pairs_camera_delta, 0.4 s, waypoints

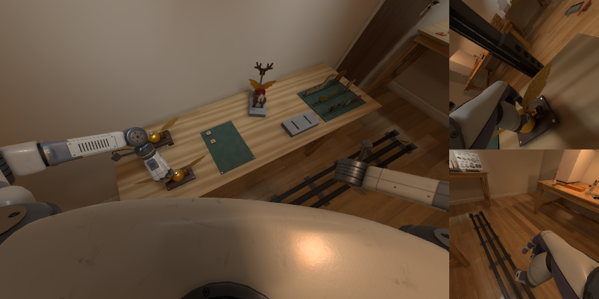R 514 106 614, 23 4 97, 88 42 -22, 22, tips 15 21 124, 15 73 126, 7 43 74, -10 40 66, -22 39 59. L -256 120 674, 18 39 91, -45 -79 42, 1, tips 16 -35 124, 17 -57 125, 6 -45 63, -10 -43 56, -22 -42 51. Base. Head 3 62. Camera 717, 0 -47 -88

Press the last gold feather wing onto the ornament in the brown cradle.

R: position x=+0 y=+0 z=+0 grip=+1 thumb thumb_x=+0 thumb_y=+0 thumb_z=+0 index index_x=+0 index_y=+0 index_z=+0 middle middle_x=+0 middle_y=+0 middle_z=+0 little little_x=+0 little_y=+0 little_z=-1 | L: position x=+0 y=+4 z=+8 grip=-1 thumb thumb_x=+2 thumb_y=-11 thumb_z=-3 index index_x=+1 index_y=+11 index_z=-4 middle middle_x=+0 middle_y=+1 middle_z=+0 ring ring_x=+0 ring_y=+1 ring_z=+0 little little_x=+0 little_y=+0 little_z=+0 | base forward=+0 left=+0 turn_left=+0.0 | head pan=-0.1 tilt=-0.1
